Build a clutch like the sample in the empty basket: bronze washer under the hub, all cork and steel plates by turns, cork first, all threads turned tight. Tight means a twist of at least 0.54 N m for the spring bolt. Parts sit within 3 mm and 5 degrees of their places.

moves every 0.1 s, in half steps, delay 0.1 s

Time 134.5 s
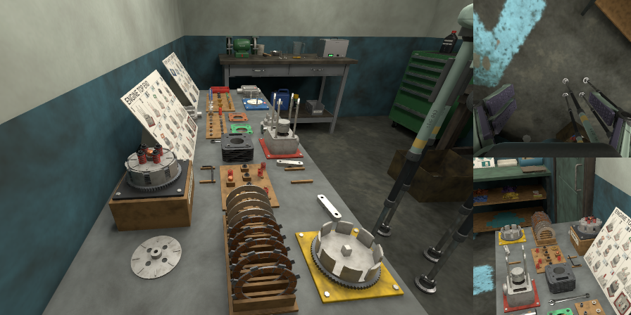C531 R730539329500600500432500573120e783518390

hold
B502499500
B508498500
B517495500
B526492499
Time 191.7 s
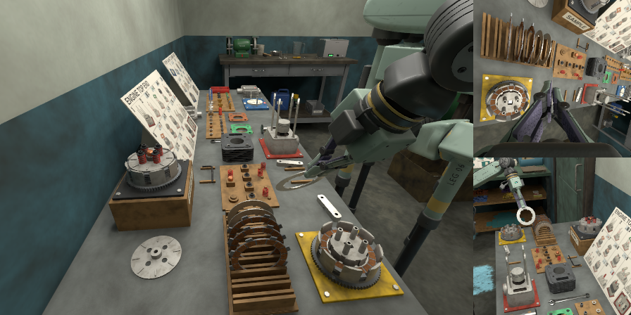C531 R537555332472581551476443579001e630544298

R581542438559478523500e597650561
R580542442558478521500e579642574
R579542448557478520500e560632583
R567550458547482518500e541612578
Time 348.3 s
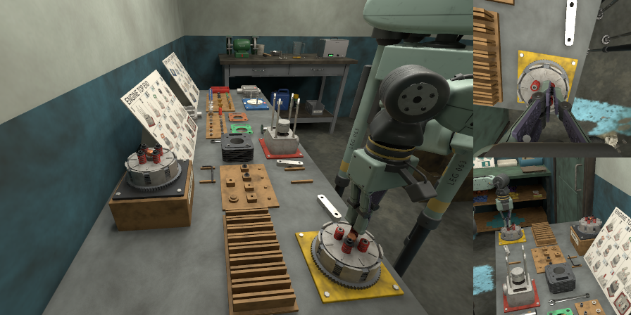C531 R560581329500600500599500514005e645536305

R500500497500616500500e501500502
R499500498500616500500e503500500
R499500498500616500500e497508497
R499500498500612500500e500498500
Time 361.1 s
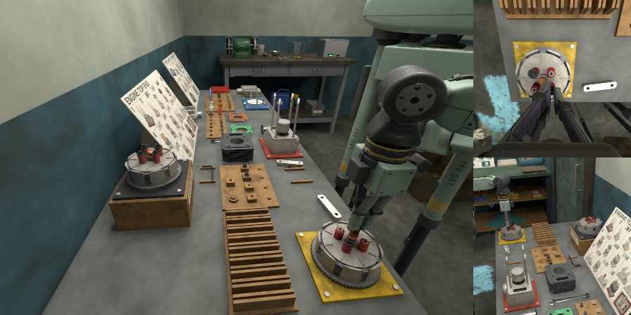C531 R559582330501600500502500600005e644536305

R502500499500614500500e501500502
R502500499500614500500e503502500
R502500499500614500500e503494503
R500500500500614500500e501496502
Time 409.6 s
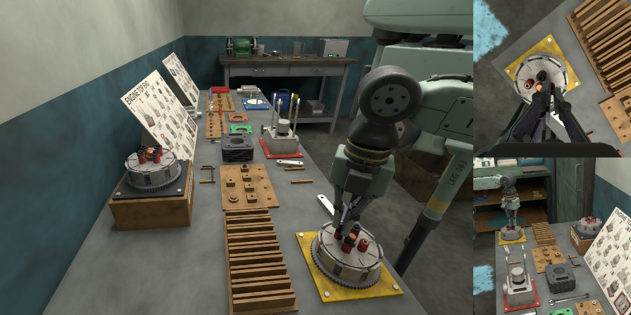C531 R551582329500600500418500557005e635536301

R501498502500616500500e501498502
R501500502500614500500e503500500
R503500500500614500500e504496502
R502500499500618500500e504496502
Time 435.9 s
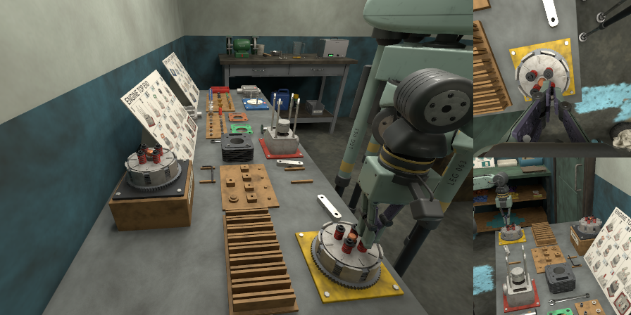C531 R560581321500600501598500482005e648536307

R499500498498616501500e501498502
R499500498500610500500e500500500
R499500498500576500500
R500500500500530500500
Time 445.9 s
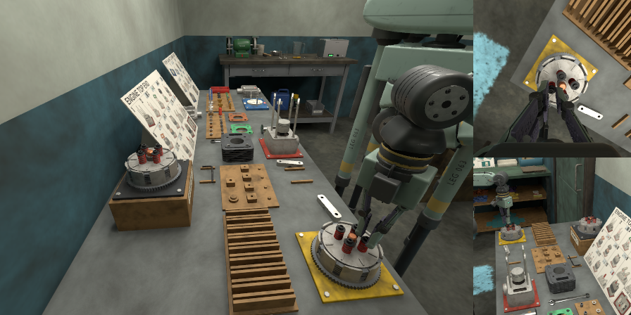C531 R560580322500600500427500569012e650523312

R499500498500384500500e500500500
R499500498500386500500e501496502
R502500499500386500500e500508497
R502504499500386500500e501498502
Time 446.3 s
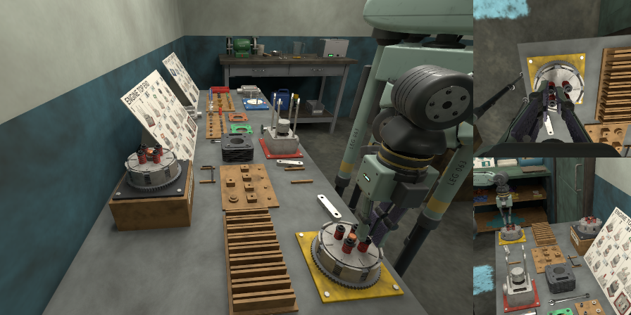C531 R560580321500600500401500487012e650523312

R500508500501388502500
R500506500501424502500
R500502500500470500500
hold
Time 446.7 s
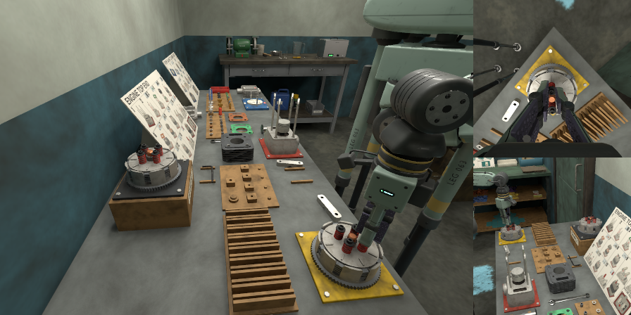C531 R560581321500600500436500423012e650520314

hold
R500498500500500500488
hold
hold
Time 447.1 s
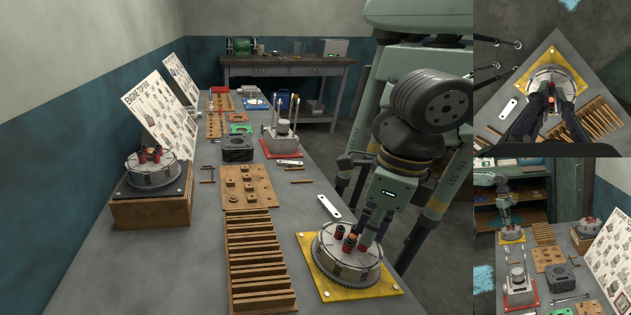C531 R560581321500600500438500421011e650519314

hold
hold
R500500500
R500500500500504500500
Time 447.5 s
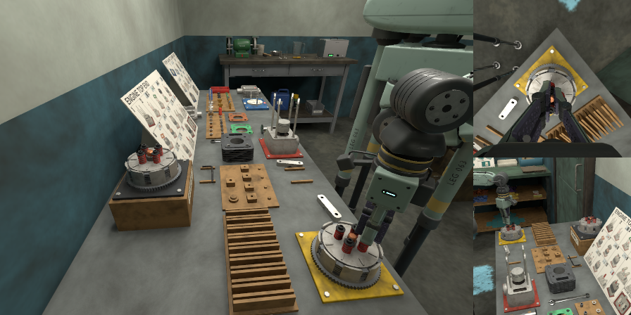C531 R560581321500600500439500421005e650519314

R500500500500540500500
R500500500500586500500e497544479
R498498501500608500500
R498498501500616500500
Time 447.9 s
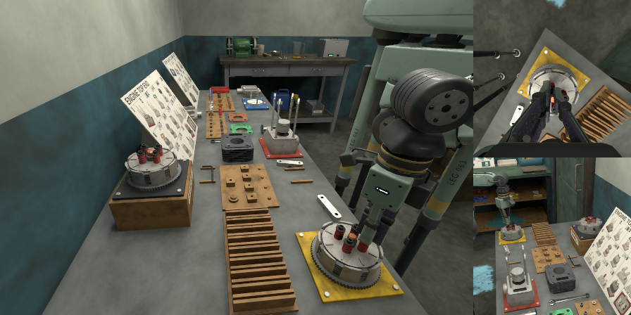C531 R560581321500600500417500444005e650524312

R501500502500616500500e492554478
R501500502500616500500
R501498502498616501500e493516495
R501498502500614500500e499504498
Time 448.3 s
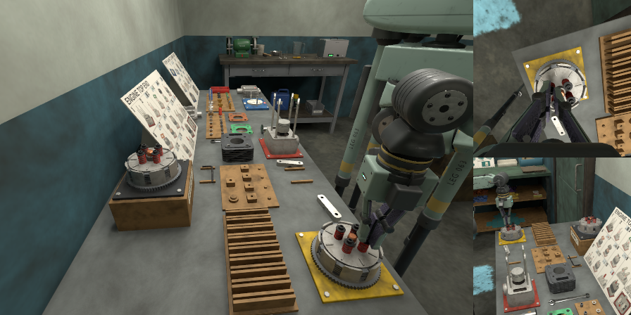C531 R560581321500600500404500528005e648536307

R501500502499614498500e500496500
R501500502497614500500e498496501
R501500502498616501500e501500502
R502500499500614500500e503494503
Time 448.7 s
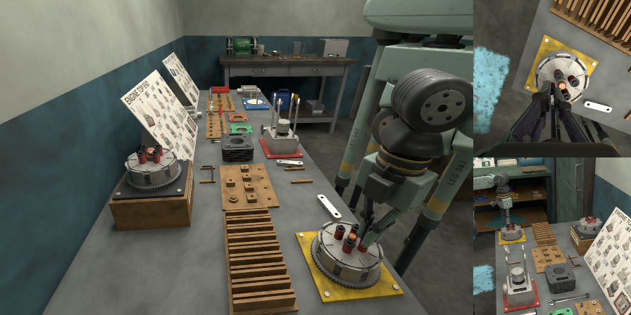C531 R560581322500600500460500591005e648536307

R502500499500616500500e500502500
R502500499498616501500e503498503
R502500499498614501500e500498503
R502500499498614501500e503498503
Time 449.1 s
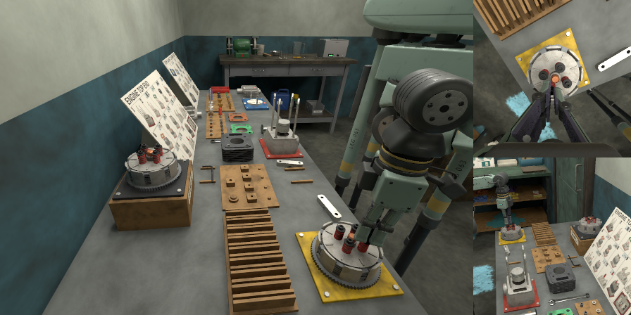C531 R560581322500600500544500590005e648536307

R502500499499614498500e497506497
R502500499499618498500e499500498
R499500498498616501500e501498502
R499500498498614501500e503502500
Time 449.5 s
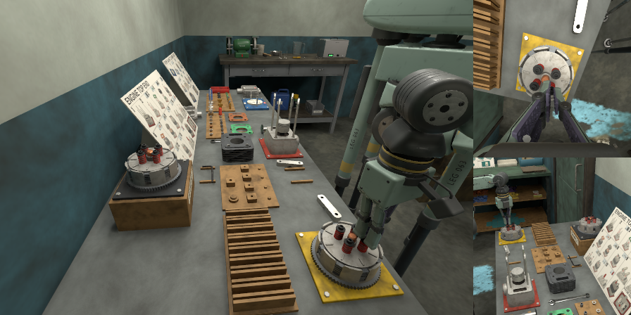C531 R560581321500600500597500524005e648536307

R499500498500616500500e501494502
R499500498500614500500e500500500
R499500498498616501500e501498502
R499500498498614501500e497510497
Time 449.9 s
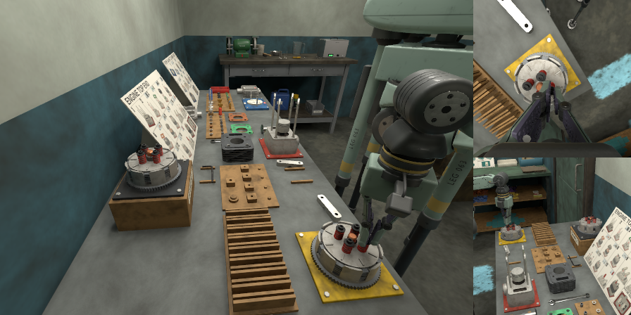C531 R560582321500600500581500442005e648536307

R500500500500578500500
R500500500500532500500
hold
hold
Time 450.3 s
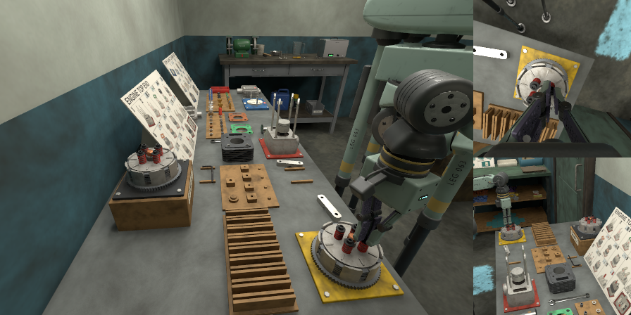C531 R560582321500600500537500407005e648539306

R500500500500500500510
R500500500500500500506
hold
hold
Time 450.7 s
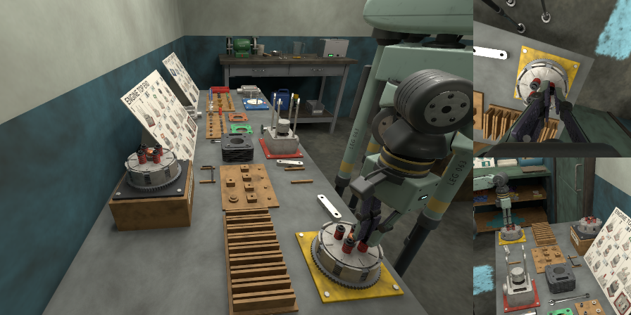C531 R560582321500600500537500407011e648539306

R500498500500482500500
R500494500500438500500e508466512
R501492502500400500500e513444521
R501494502502386499500e512440524
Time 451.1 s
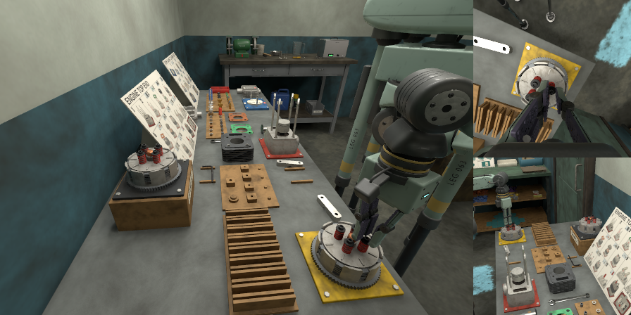C531 R560581321500600500555500417012e648536307

R501498502501384502500e509444526
R501500502501384502500e507460520
R501498502500386500500e503478510
R501500502502386499500e501496502
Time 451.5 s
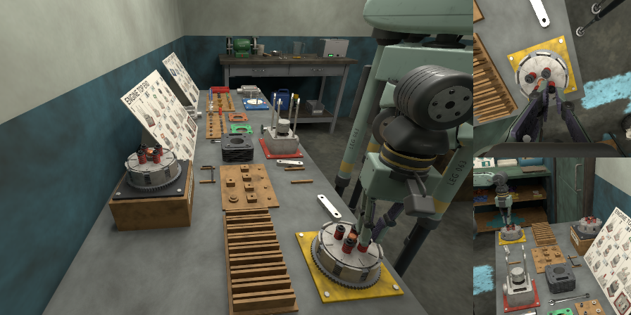C531 R560580321500600500599500489012e651524312

R498500501501384502500e500502500
R498500501501386502500e500502500
R498500501500384500500e499500498
R498500501502382499500e497496500
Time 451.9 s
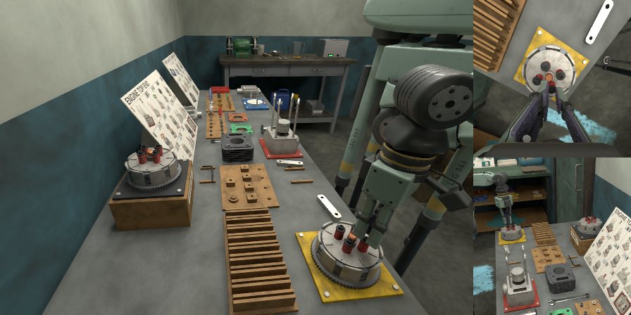C531 R560580321499600500573500568012e651523313

R498500501502384499500e499500498
R500500500500384500500e499502498
R499500498500384500500e500496500
R497500500500384500500e500502497
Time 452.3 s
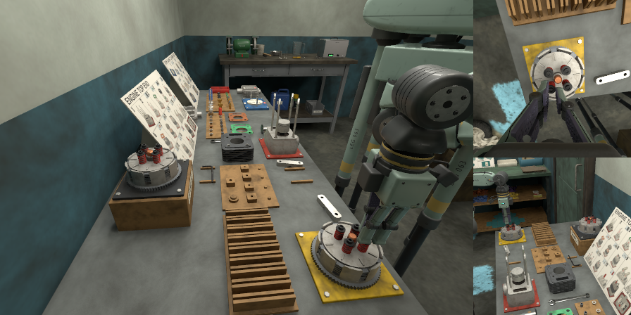C531 R560580322500600500494500600012e650523312

R497500500500384500500e499500498
R499500498501386502500e500496503
R499500498501386502500e499504498
R500500500502386499500e500498500
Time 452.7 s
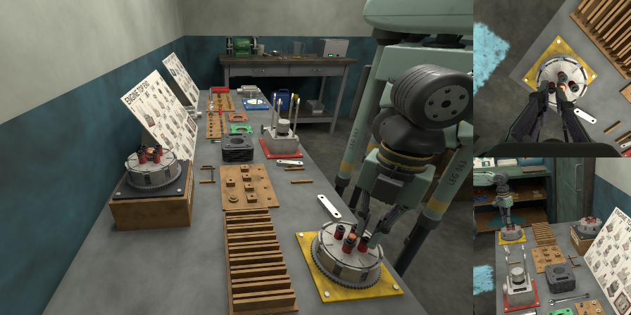C531 R560580321500600500419500559012e650522313

R499500498502384499500e500498500
R500500497500382500500e500506497
R500502497500384500500e503500500
R502506499500386500500e503502500
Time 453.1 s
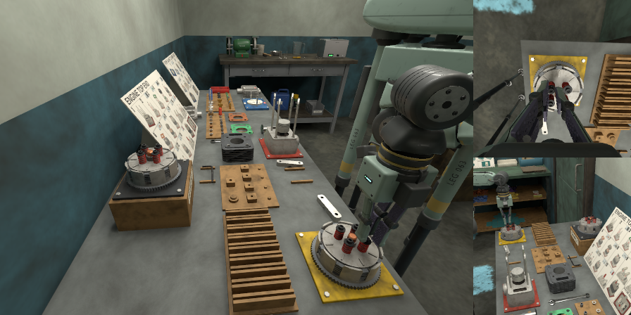C531 R560580321500600500403500476012e650523312

R502508499500404500500
R500506500500448500500
hold
hold
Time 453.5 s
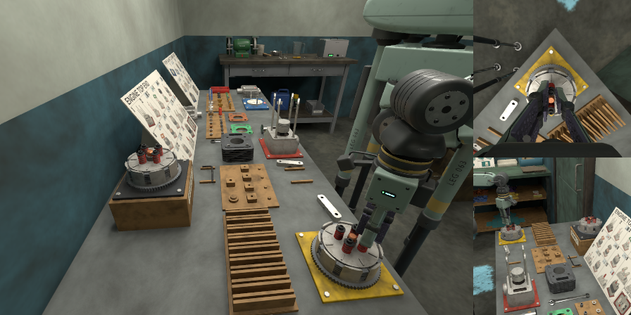C531 R560582321500600500438500422012e650521313

hold
R500500500501500502488
hold
R500498500500500500500
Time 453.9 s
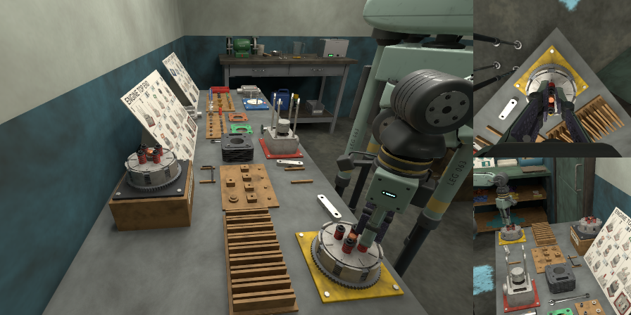C531 R560582321500600500438500421010e650521313

hold
R500500500
hold
R500500500500518500500
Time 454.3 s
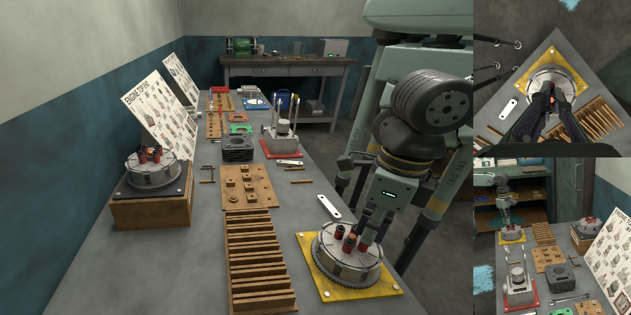C531 R560582321500600500438500421005e650521313

R500498500500562500500
R498498501500600500500
R498498501500614500500
R500498503498614501500e489556478
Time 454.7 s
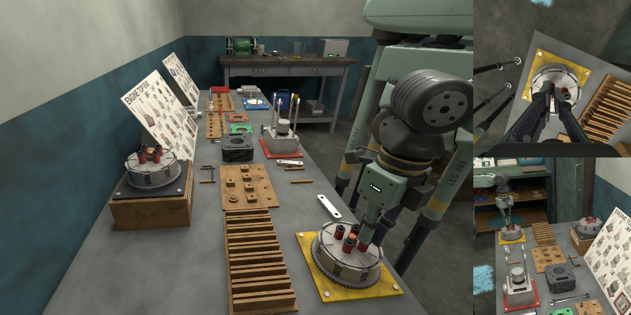C531 R560582321500600500407500463005e649528310

R501498502498618501500e492534488
R501498502500616500500e496512495
R501498502499614498500e498492501
R501498502499614498500e499500498
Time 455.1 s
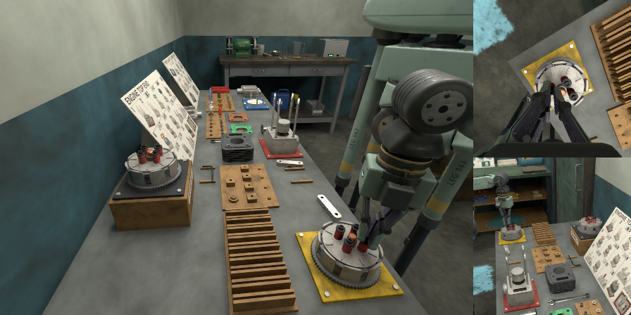C531 R560582321500600500412499547005e648537307

R501498502500618500500e501496502
R501498502500616500500e502504499
R501498502498616501500e503496503
R503498500498616501500e503498503
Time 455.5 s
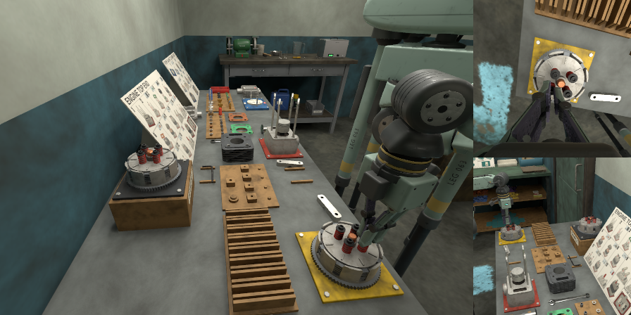C531 R560582322500600500480500598005e648536307

R502500499500616500500e501498502
R502500499500616500500e503494503
R502498499498614501500e498502501
R502498499498616501500e500504500
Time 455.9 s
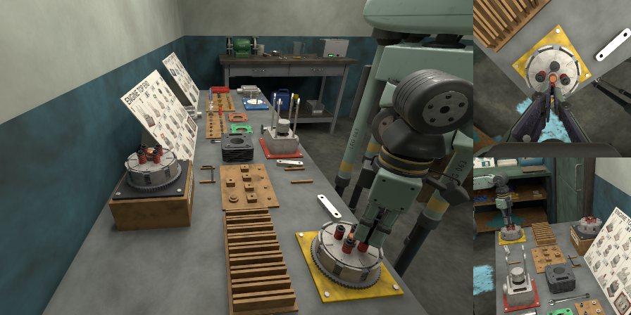C531 R560582322500600501562500579005e648536307

R502500499498616501500e497506500
R502500499498614501500e501494504
R500500500497616500500e500498500
R499500498499616498500e499496498
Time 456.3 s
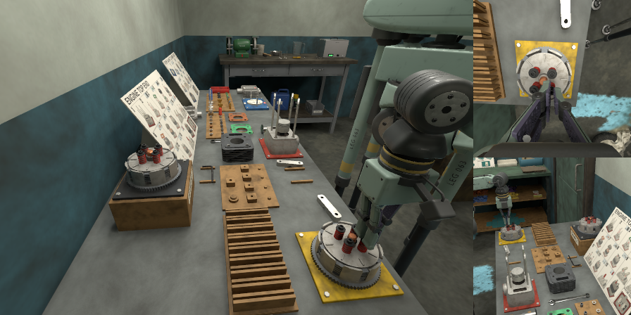C531 R561582321499600500600500503005e649536307

R499500498500616500500e497508497
R499500498500614500500e499504498
R499500498498616501500e496516495
R500500500500596500500
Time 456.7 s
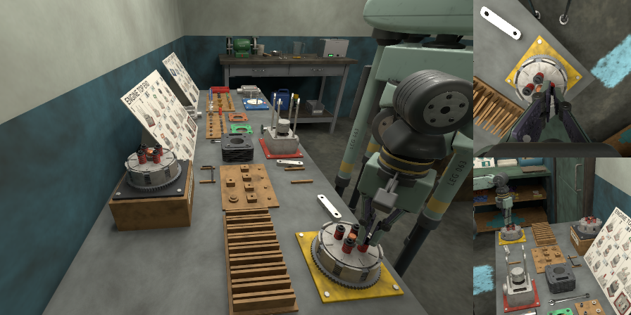C531 R560582321500600500566500425005e648537307

R500500500500554500500
R500500500500516500500
hold
hold
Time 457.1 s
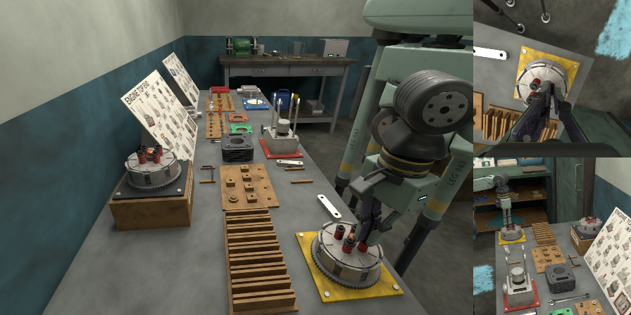C531 R560582321500600500537500407005e647542305

R500498500500500500510
R500498500500500500506
hold
hold
R500498500500482500500e504484505
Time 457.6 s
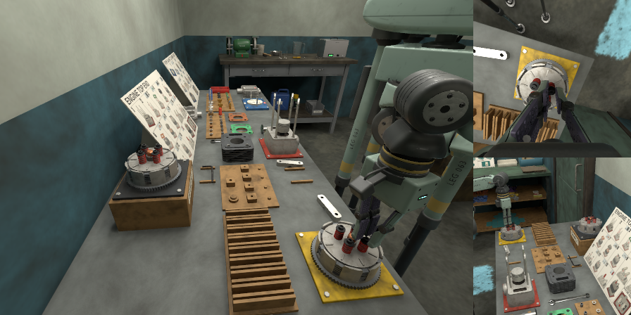C531 R560582321500600500537500407012e647542305

R501494502500438500500
R501492502500400500500e516448518
R501494502501388502500e517440525
R501498502501384502500
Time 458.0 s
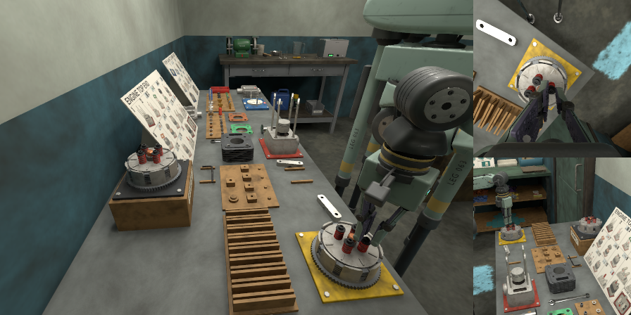C531 R560581321500600500572500430012e649535307

R500500500500386500500e508444525
R500500500502384499500e504460517
R500498503501386502500e505478512
R500500503501384502500e503496503
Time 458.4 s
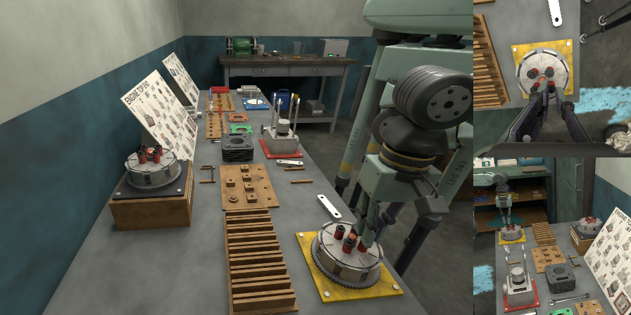C531 R561580321500600500599500510012e650524312

R500500500500384500500e500504497
R498500501500384500500e499502498
R498500501500386500500e499506496
R498500501501384502500e497500500
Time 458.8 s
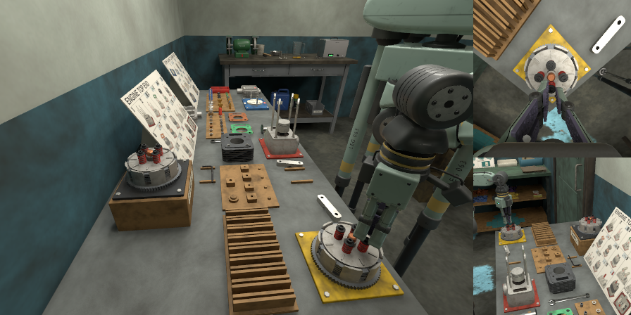C531 R560580322500600500556500583012e651523313

R497500500501384502500e498496501
R500500500502386499500e496506495
R499500498502386499500e496498498
R497500500501384502500e498496501
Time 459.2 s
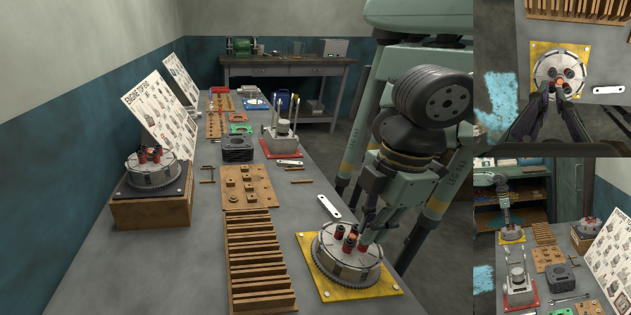C531 R560580322500600500473500596012e650523312

R499500498500384500500e500504497
R499500498500384500500e500498500
R499500498500384500500e500500500
R500500500500384500500e499508496
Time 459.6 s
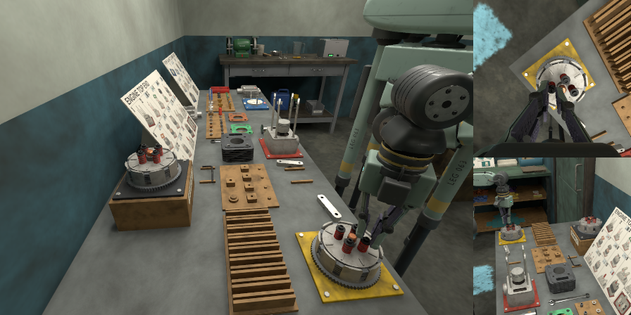C531 R560580321500600500409500541012e650523312

R500500497501386502500e501500502
R500502497501384502500e504500502
R502506499500386500500
R500510500502400499500
